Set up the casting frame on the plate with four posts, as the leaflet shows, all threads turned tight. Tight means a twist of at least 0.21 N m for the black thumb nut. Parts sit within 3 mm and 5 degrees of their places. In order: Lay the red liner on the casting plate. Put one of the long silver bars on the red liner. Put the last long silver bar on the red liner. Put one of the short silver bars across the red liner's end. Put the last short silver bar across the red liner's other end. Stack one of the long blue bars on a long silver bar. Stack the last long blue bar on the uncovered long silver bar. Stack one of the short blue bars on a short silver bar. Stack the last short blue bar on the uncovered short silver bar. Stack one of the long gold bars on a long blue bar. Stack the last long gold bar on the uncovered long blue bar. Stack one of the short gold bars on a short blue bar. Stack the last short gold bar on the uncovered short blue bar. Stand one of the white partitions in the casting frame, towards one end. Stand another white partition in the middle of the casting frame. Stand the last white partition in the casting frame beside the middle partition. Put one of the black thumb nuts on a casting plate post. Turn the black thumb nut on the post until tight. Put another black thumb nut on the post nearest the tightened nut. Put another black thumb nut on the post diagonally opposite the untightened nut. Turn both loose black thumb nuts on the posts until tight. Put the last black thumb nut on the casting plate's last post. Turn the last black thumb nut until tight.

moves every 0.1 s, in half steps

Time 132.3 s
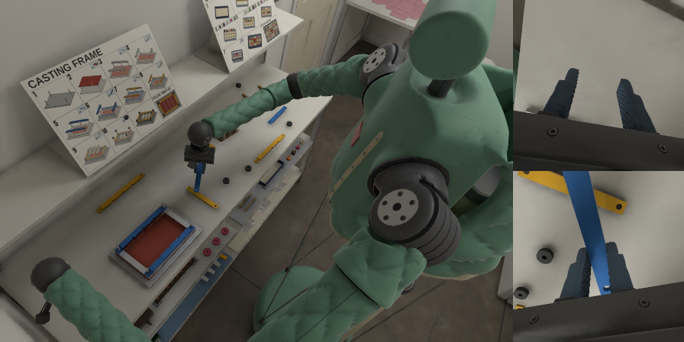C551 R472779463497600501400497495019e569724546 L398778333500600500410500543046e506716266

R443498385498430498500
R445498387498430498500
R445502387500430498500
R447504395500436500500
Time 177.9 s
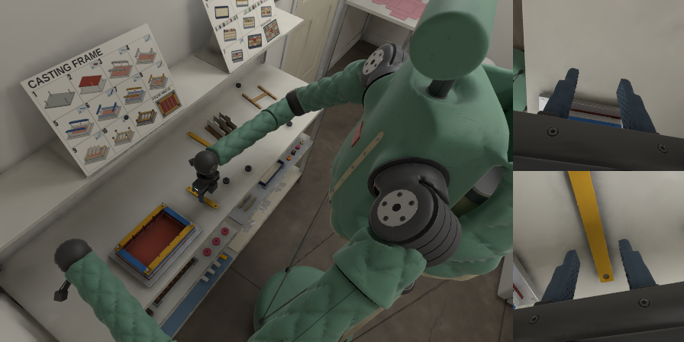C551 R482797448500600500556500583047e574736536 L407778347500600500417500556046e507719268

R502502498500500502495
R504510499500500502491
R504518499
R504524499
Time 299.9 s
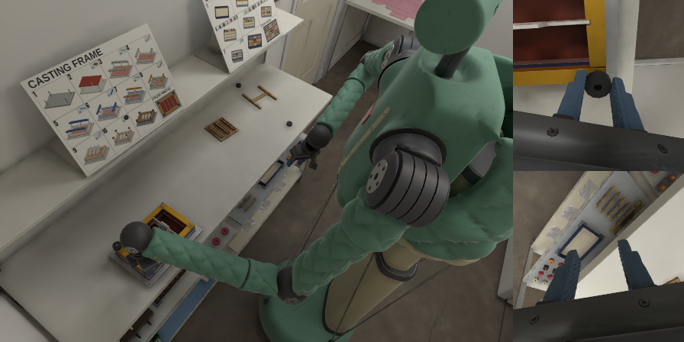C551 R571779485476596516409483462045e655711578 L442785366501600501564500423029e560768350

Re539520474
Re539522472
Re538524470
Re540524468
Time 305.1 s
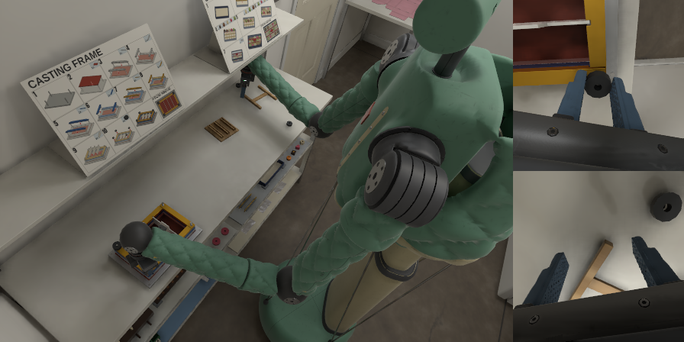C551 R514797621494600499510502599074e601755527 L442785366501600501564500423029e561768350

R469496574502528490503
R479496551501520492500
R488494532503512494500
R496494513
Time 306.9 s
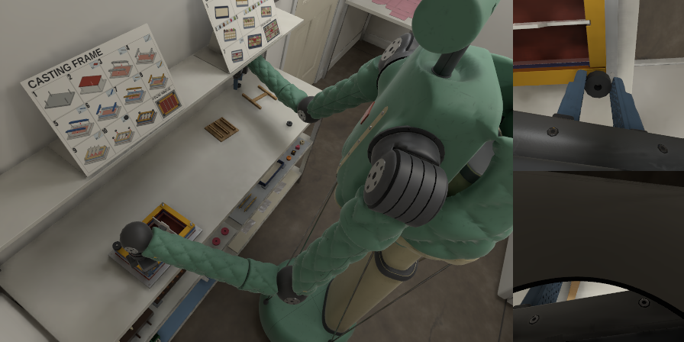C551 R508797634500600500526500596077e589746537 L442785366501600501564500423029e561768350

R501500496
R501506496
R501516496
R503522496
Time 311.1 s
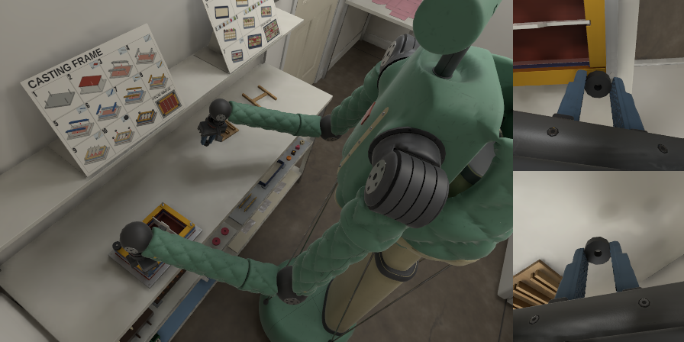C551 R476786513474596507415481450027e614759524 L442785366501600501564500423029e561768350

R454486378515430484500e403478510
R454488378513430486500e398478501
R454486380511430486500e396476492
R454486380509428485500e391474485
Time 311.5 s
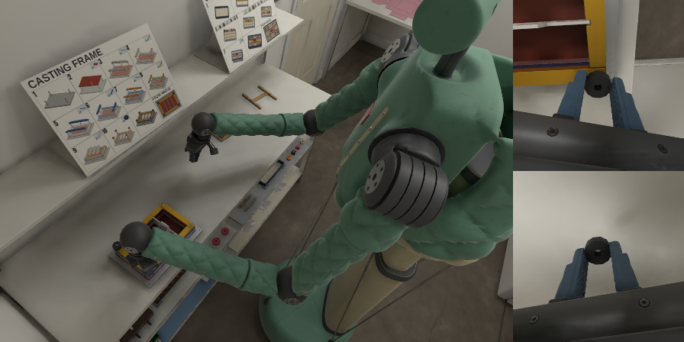C551 R466784487482598505451496413027e594754525 L442785366501600501564500423029e561768350

R452484380507428485500e388472477
R453486384506432487500e392470469
R454486380504430487500e391466461
R454490380502428488500e392462455
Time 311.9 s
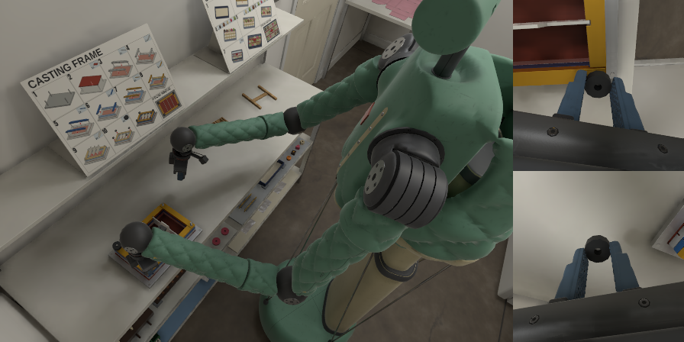C551 R455782459491600503509504400027e571748519 L442785366501600501564500423029e561768350

R453492384502430488500e397460450
R456494389500434490500
R465496411499448492500e412452468
R475498435499462496500e411428509
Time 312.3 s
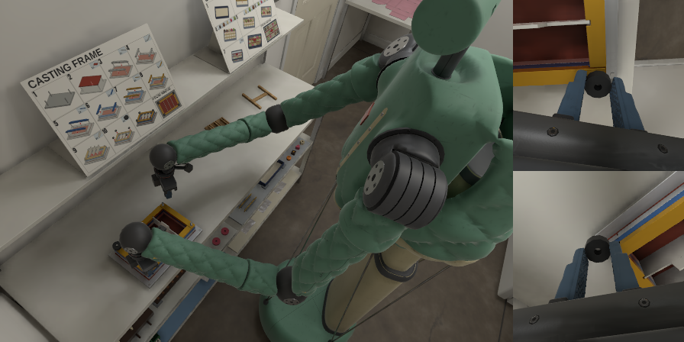C551 R446782439497600501548502412027e551739510 L442785366501600501564500423029e561768350

R482498452499470496500e407404535
R487498467497478495500e420408531
R493498483496486497500e444432519
R499498494e472466507
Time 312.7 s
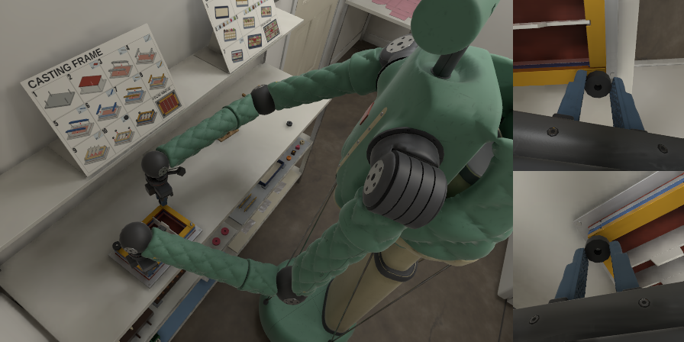C551 R443782430500600500564500423027e535721517 L442785366501600501564500423029e561768350

Re490490500
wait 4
R502498500
hold
R502498502
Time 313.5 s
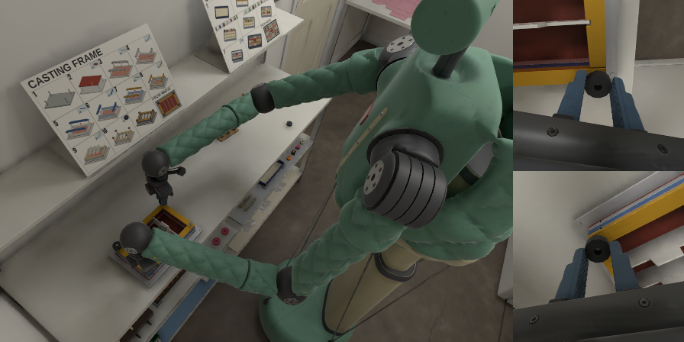C551 R443782430500600500563500423027e535720518 L442785366501600501564500423029e561768350

hold
R502498500
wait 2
R502498498502500498500
R502498498503500496500
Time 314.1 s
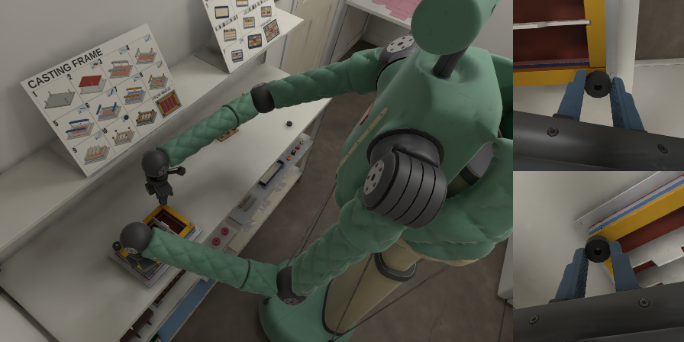C551 R443782431500600501563500423027e534720517 L442785366501600501564500423029e561768350

R502498498503500494500
R504498501505500495500
R504498501505500497500
R502502500
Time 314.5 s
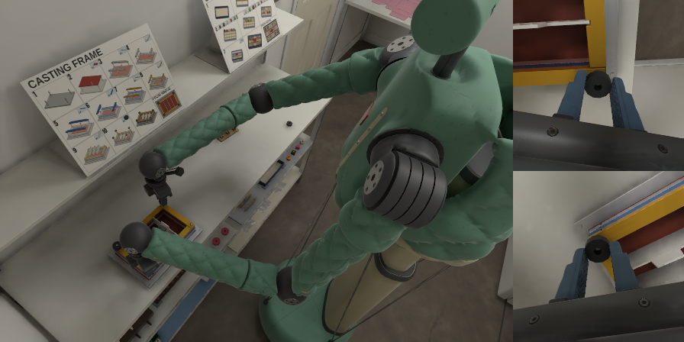C551 R443782430504600503563500423027e533719516 L442785366501600501564500423029e561768350

R502508500500500498500e490494490
R502512500
R502516500
hold
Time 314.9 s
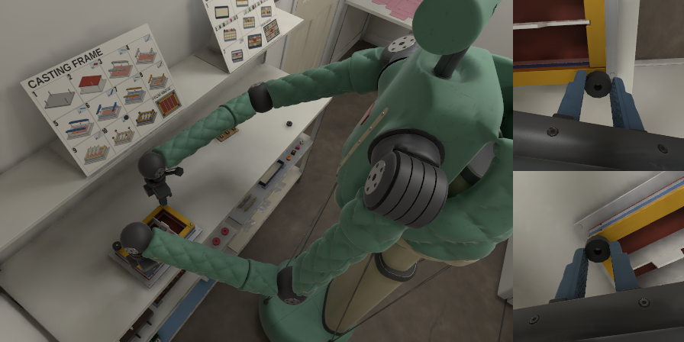C551 R443782430504600504563500423027e532718515 L442785366500600501564501423029e561768350

hold
hold
R500514502
R498514500e493498491
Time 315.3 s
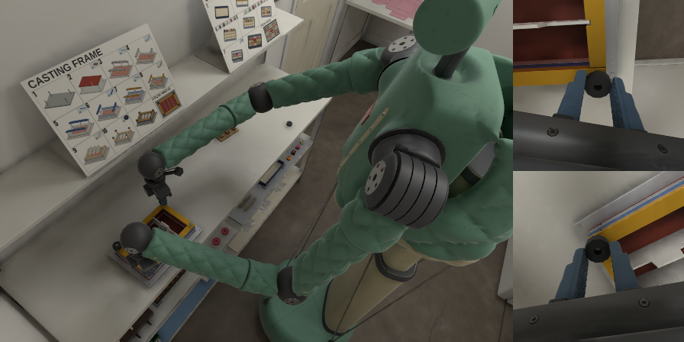C551 R443782430505600503563499423027e531718515 L442785366501600501564500423029e561768350

R498514498
R501514496
R503514496
R505514497500500502500
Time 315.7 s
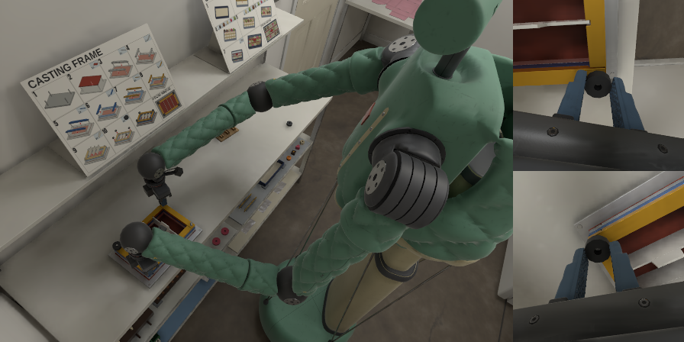C551 R443782430505600504563500423027e531717515 L442785366501600501564500423029e561768350

R507514497
R509514497
R508514499
R508514501
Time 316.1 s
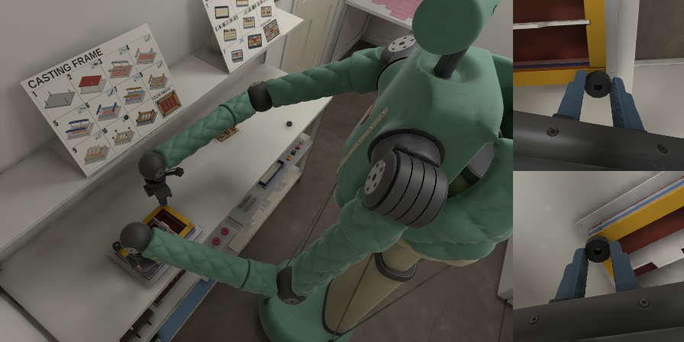C551 R443782430504600504563501423027e531717516 L442785366501600501564500423029e561768350

R508514503
R505514505
hold
R501514504
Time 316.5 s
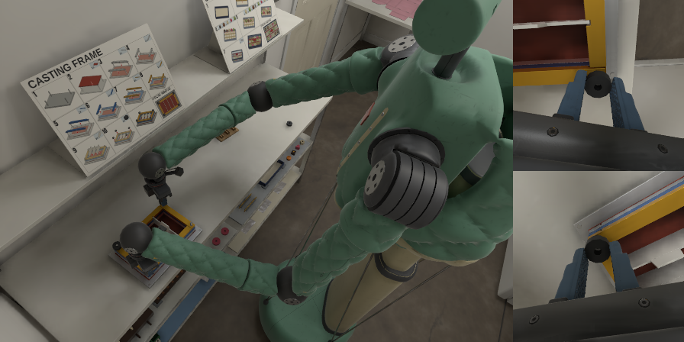C551 R443782430504600503563500423027e531717516 L442785366501600501564501423029e561768350

R499514504
R500514502
hold
R502516500
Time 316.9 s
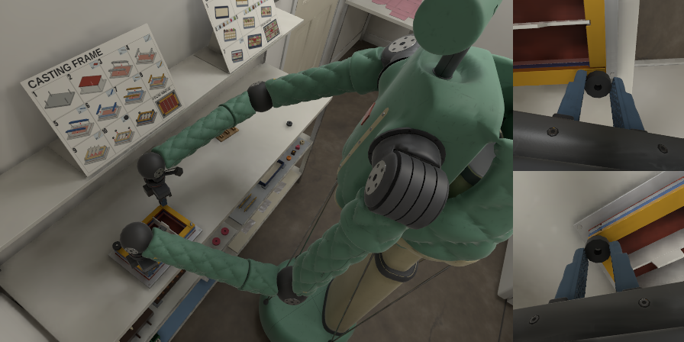C551 R443782430505600504563499423027e531717515 L442785366501600501564501423029e561768350

R504516501
hold
hold
R504510501
R504504501
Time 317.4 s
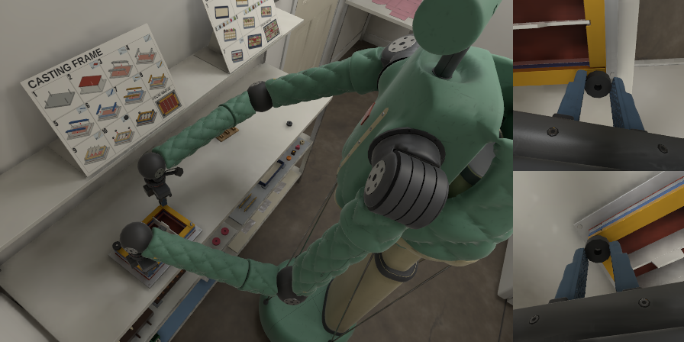C551 R443782430505600504563500423027e531717516 L442785366501600501564500423029e561768350

R504498501
R504494501
R504492501
hold
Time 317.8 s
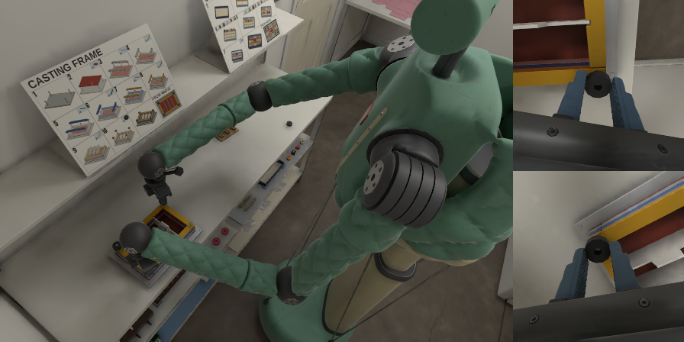C551 R443782431505600504563500423027e531717516 L442785366501600501564500423029e561768350

hold
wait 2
R502500500
R502502500500500498500
R502502498
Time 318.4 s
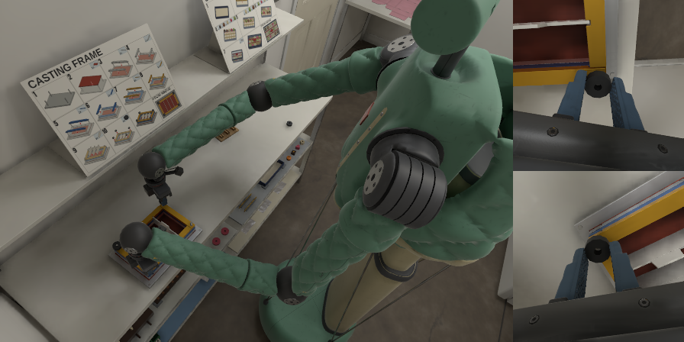C551 R443782431505600504563500423027e531717516 L442785366501600501564500423029e561768350

R500506498
R502510500
R502512500
R502514500
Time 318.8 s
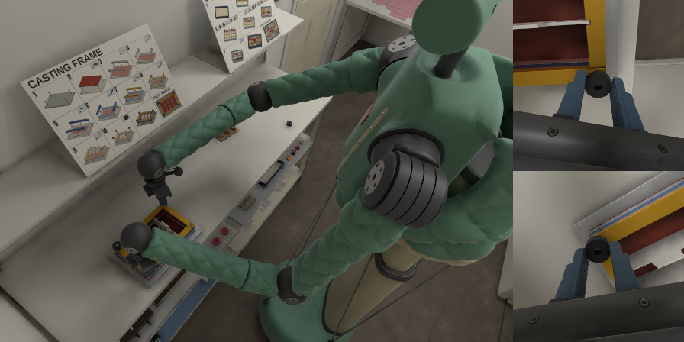C551 R443782430506600504563500423027e531717515 L442785366500600501564501423029e561768350

R502516500
hold
hold
R498514502
R496514501
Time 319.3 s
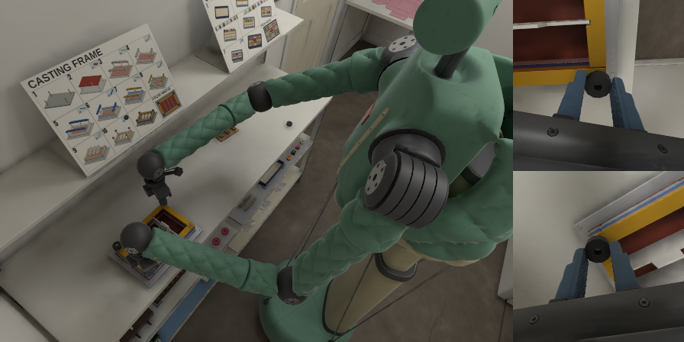C551 R443782430506600504563499423027e530717515 L442785366501600501564500423029e561768350

R496514499
R496514497
R499514496
R503514494
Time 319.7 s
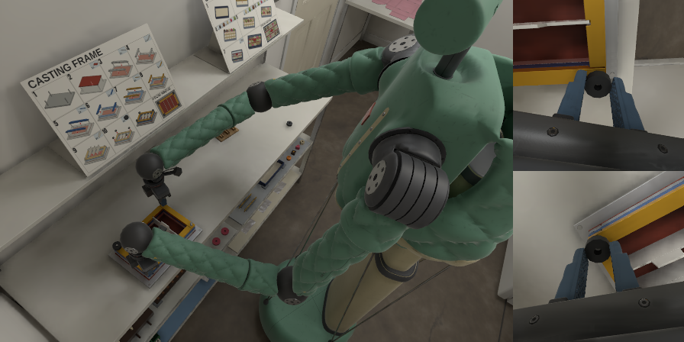C551 R443782430507600505563499423027e530717514 L442785366501600501564500423029e561768350

R505514495
R509514495
R511514498
R510514500
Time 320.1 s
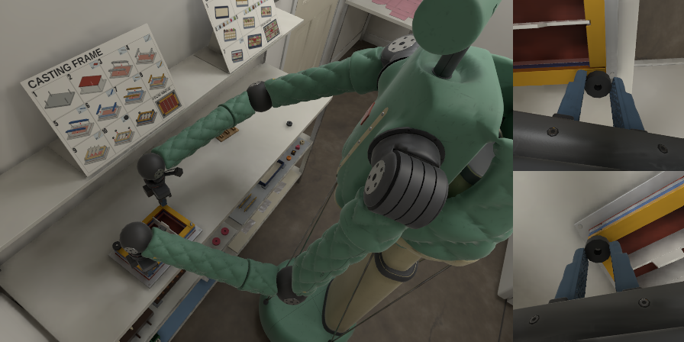C551 R443782430505600505563501423027e531717515 L442785366501600501564500423029e561768350

R510514502
R509514506500500498500
R507514505
R503512507
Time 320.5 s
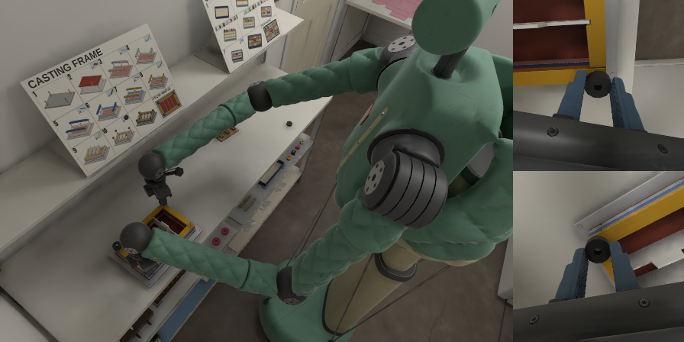C551 R443782430504600504563500423027e531717516 L442785366501600501564500423029e561768350

R501512506
R497512506
R497512504
R498512500
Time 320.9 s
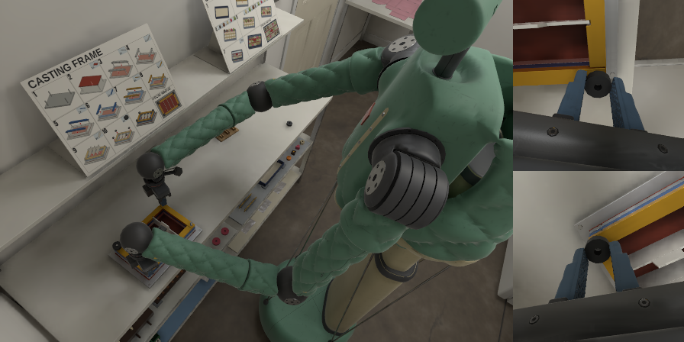C551 R443782431506600504563499423027e531717515 L442785366501600501564501423029e561768350

R502512500
R506512501
hold
hold
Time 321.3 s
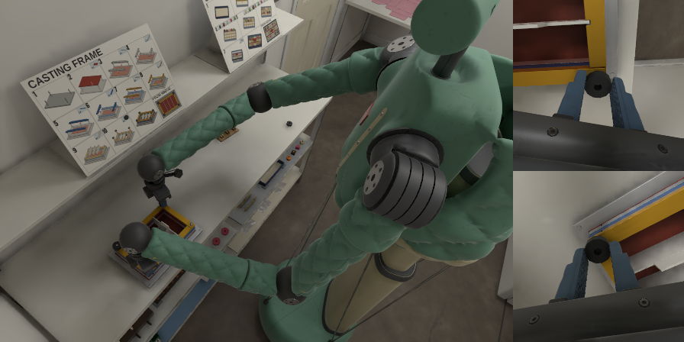C551 R443785430505600504563500423027e531718515 L442785366501600501564500423029e561768350

hold
R506500501500500500506
R506502501
R506506501
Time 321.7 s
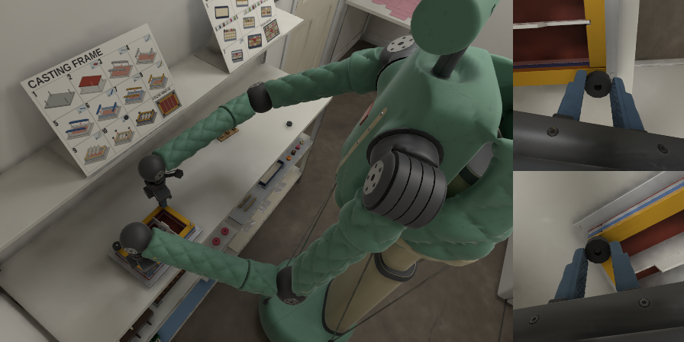C551 R442785430505600504563500423027e531718515 L442785366501600501564500423029e561768350

R506506501502500498510
R506506501500500498504
hold
hold
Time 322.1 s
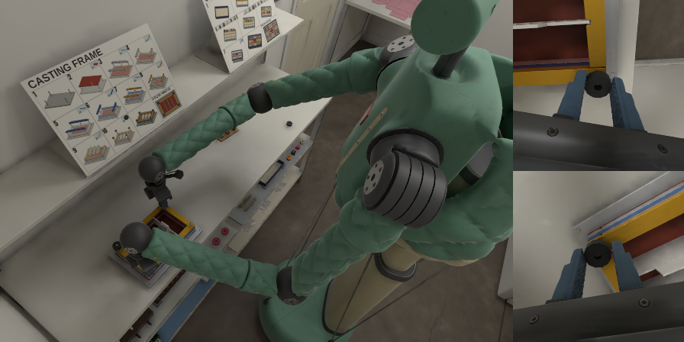C551 R443786431505600504563500423031e532718515 L442785366501600501564500423029e561768350

R502496500500500500504
hold
R502494500502500500511
R502488500
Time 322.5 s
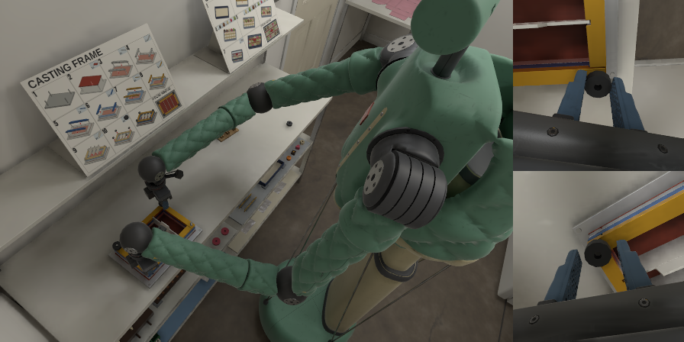C551 R443786431505600505563500423042e531718515 L442785366501600501564500423029e561768350

R502482500500504500504
R502478500500512502500
R502476498499522504500
R502476500499536504500
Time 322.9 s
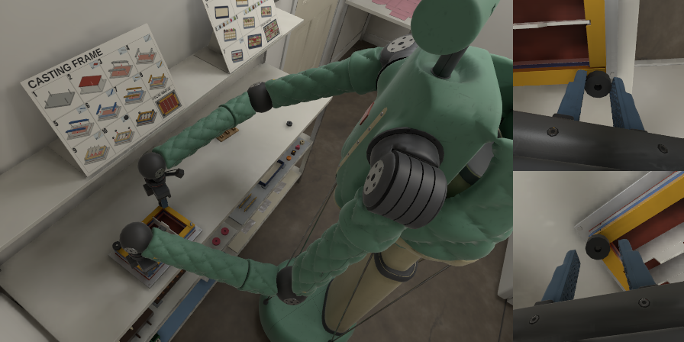C551 R443782430504600504553501415046e532718516 L442785366501600501564500423029e561768350

R502480500497550506500
R502492500497558506500
R504506501499558506496
R502516500499544506500
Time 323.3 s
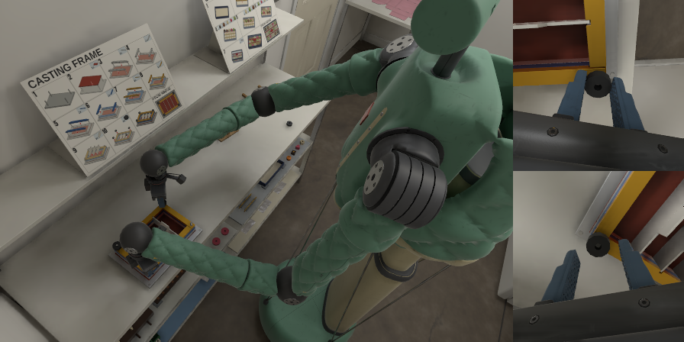C551 R443781431501600501515501401045e536723515 L442785366501600501564500423029e561768350

R502520500497534504500
R502522500500520502500
R502520500
R502514500500502500500
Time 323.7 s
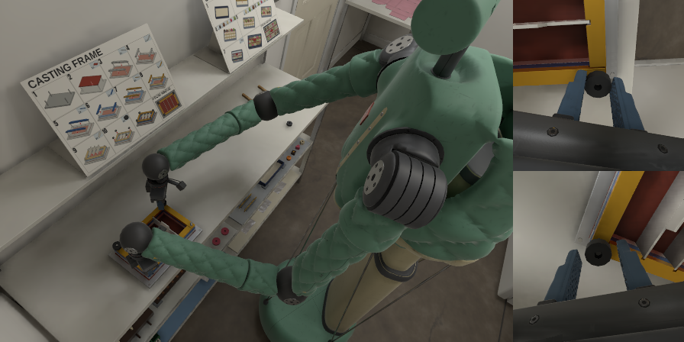C551 R443786431500600500503500400042e538726514 L442785366501600501564500423029e561768350

R502506500500500500496
hold
R502498498500500502496
hold
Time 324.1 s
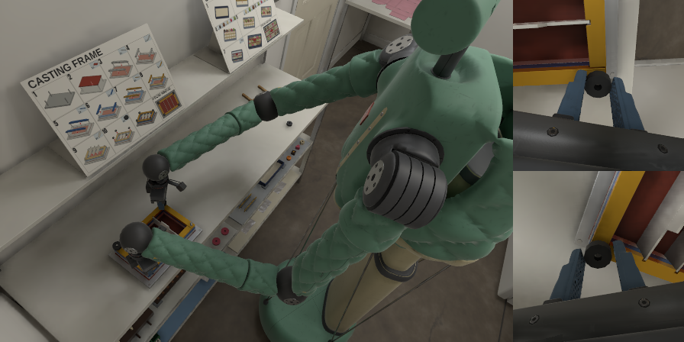C551 R443787431500600500502500400034e539727513 L442785366501600501564500423029e561768350

R502496500500500500496
hold
R502496500500500500496
hold
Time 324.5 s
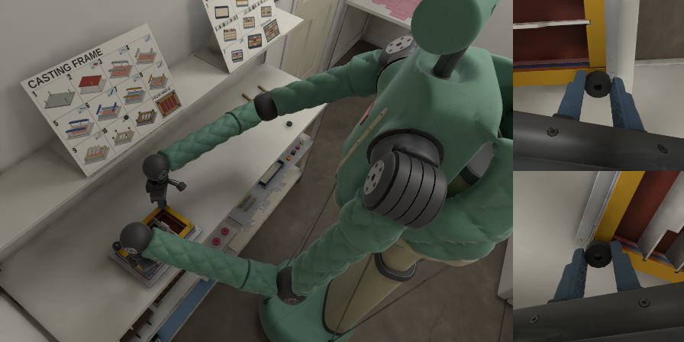C551 R443787431500600500502500400028e538726514 L442785366501600501564500423029e561768350

R502498498500500500496
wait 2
L499506496498500502506
R502498500500508500500 L499514496498506502500
R502498498500546500500 L499514496498536502500
R502500498500588500500 L499504494500570502500
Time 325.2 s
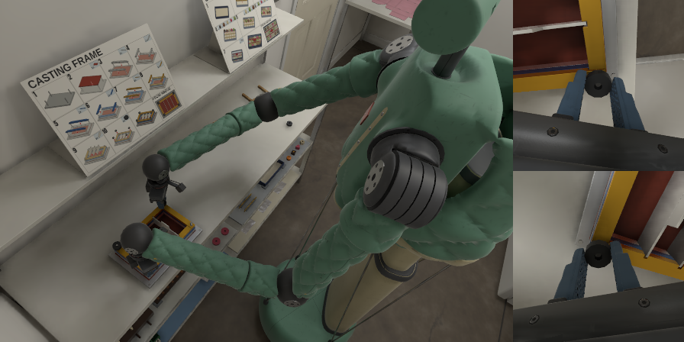C551 R443787431500600500488500401028e539728512 L442787366500600500555500416029e561768347

R502500498500608500500 L499502494500586500500
R502502498500614500500 L503502494500590500506
R502502498500614502506 L503502494498588502500
R503504496500616502500e531548438 L503502494498590502500
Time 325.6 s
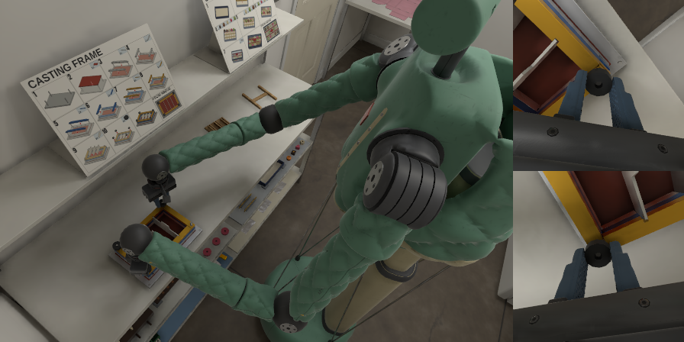C551 R443787431500600501426501433027e546737504 L441787366500600502502502400028e558765327

R503504496498614502500 L503504494498590500500
R503504496498614502500 L501504494496590499500
R503504496498614502500 L501504494496590501500
R501504496498614502500 L501502492498590502506
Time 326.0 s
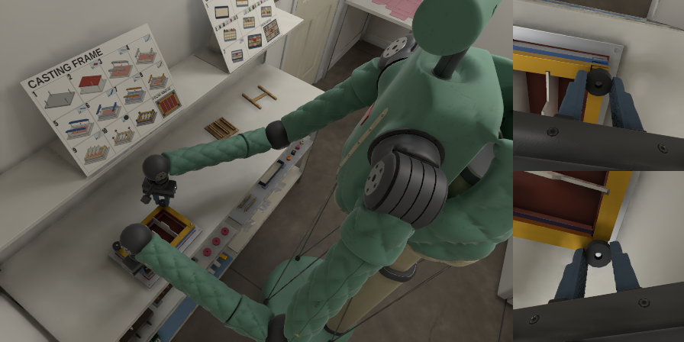C551 R443787431500600501401500512027e553746492 L441787366501600501440501420027e551758308

R501504496498612500500 L501502492498588502500
R501502496498614502500 L499502492496590501500
R500502498498612502500 L499502492496588501500
R500502498498614502500 L499502492498590502500e458452448
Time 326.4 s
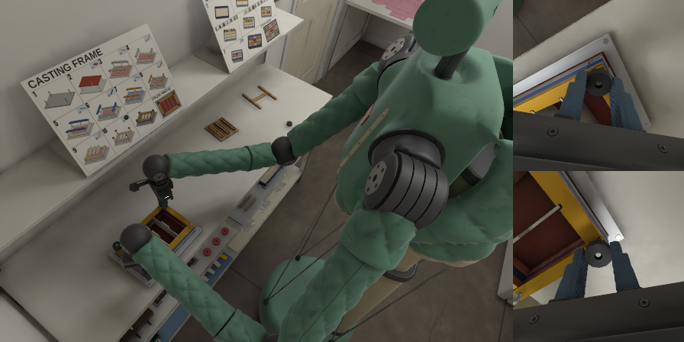C551 R443787431500600501442499581027e559752476 L441787366501600502403501474027e544748293

R500502498498608502500 L499502492498584502500e463456457
R500502498498598502500 L497502491496576501500e464458463
R500502498500594502500e503502458 L497502491495574503500e463460465
R500502498500596502500e496498487 L497502491497576504500e465460468
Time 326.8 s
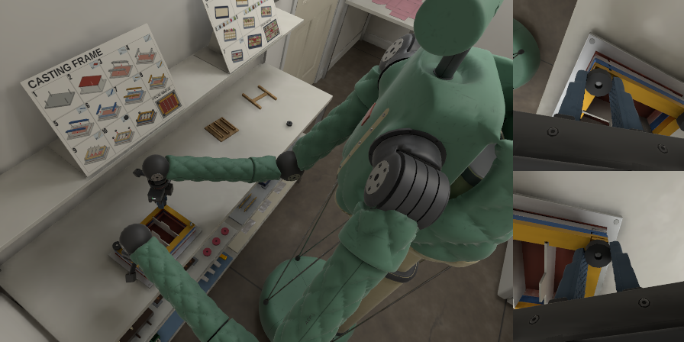C551 R443787431501600501516499599027e563755462 L441787366501600502406501534027e537739284

R500502500500594502500e494498501 L497502493498574502500e466462472
R500502500500594502500e494496497 L497502493498574502500
R500502500500594502500e494496501 L495502493497574504500
R500502500500596502500e494496499 L495502493497574504500
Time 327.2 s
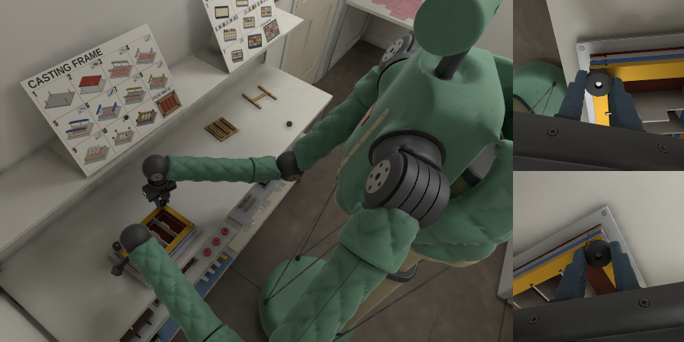C551 R443787431501600500582499557027e563755462 L442787366501600501444500583027e532731277

R500502500500594502500e494498497 L495502493497572504500
R500502500500592502500e494498499 L497502493498572502500
R502502500500594502500e493496505 L497502495498574502500
R502502500500594502500e494496499 L497502495500574502500
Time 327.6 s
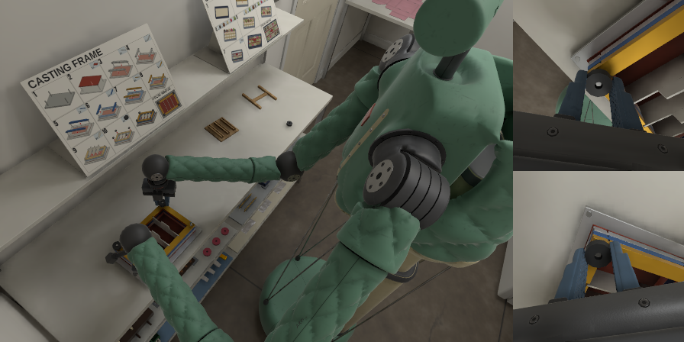C551 R443787431501600500600499492027e563755462 L442787366501600501495499600027e526724273

R502502500500596502500e495498493 L497502495499576504500
R502502498500596502500e493498495 L497502495499576504500
R502502498500570500500e492496497 L497500495500554502500
R502502500500532500500 L496500497498526502500
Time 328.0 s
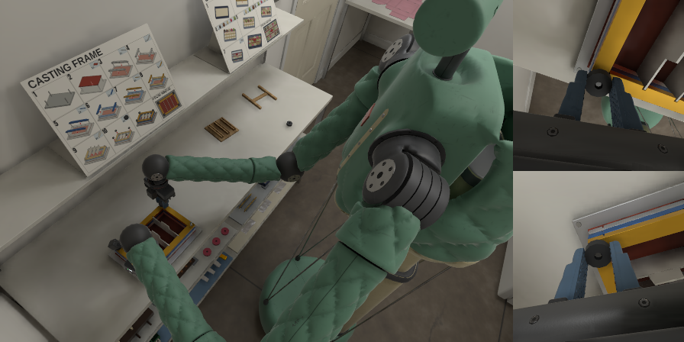C551 R443787431500600500575500433027e564755462 L442787366501600501544499590027e523718270

hold
hold
R502502498500500500512 L497500495500500502512
hold
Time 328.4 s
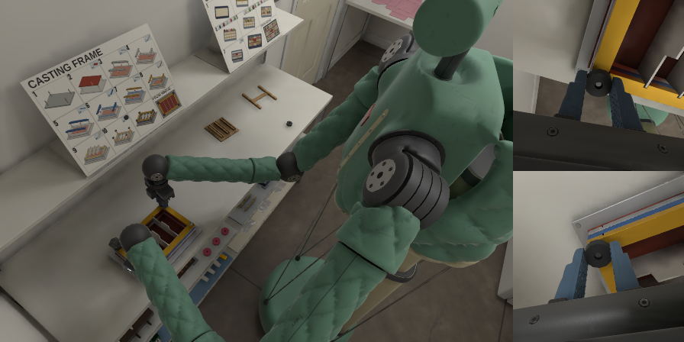C551 R443787431500600500573500431027e564755462 L441787366501600501547499588034e522718270

L498500498
hold
R506494503500490502500 L506494503500488502500
R506494503500450502500 L506494503498448502500
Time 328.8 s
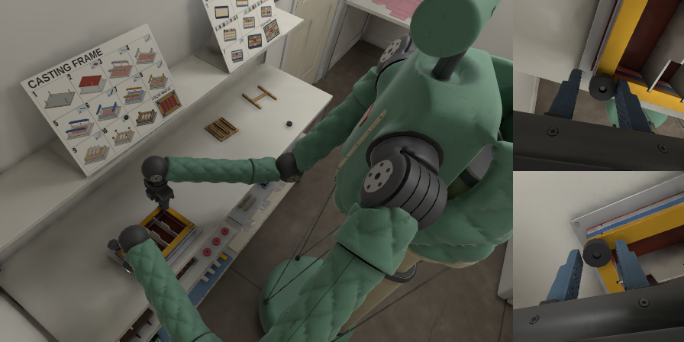C551 R443788430501600500573500432039e564755462 L440788365501600501546499589039e523718270

R504494503500408500500e468482568 L506494503498410500500e520540526
R501496504500388500500 L502496502500390500500
R499496504498386500500 L502496500500386500500
R502496502498388500500e458468576 L502496498498388500500e530554540
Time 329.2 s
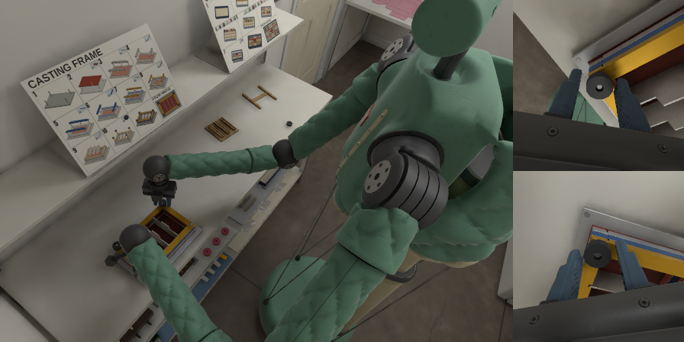C551 R443787430500600500600500503039e559752478 L441787365501600501469499595039e529726274

R502496502500390500500 L502496500498390500500
R502496502500388500500 L504496501498388500500
R502494500498388498500 L504496501498390502500e531556554
R502494502498386498500 L504496501498388502500
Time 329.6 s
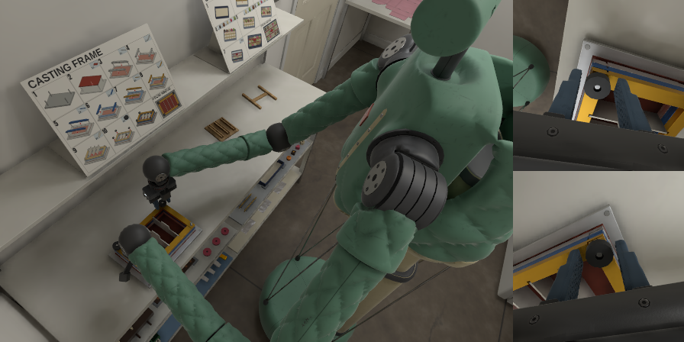C551 R443787430499600501572500569039e553745494 L441787365501600500414500551039e537738283

R502496502498386500500e454452555 L504496503500386500500
R502496502498388500500 L502496502500388500500
R502496502498388498500 L504498503498388500500e534558585
R502496500498388498500 L502498502498388500500
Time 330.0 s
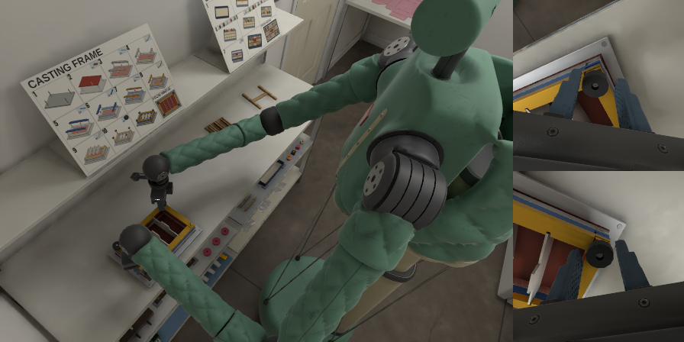C551 R443787430500600500484500599039e545736506 L441787365501600501409501458039e546751297

R502496502498390500500 L502498502498390500500
R502496500500386500500 L504498503498386500500
R502496502500388500500 L502496502498388502500e525544612
R502496500498388500500 L502496502498388502500
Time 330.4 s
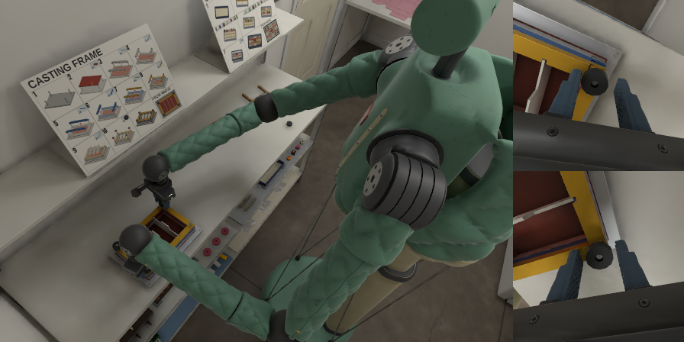C551 R443787430500600501416500554039e538726514 L441787365500600501471501404039e555762318

R502496502498388500500 L503496505498388500500
R502496502500388500500 L502496502498388500500
R502496502500388500500 L502496502498390500500
R502496500500388500500e466452510 L502496502498390502500
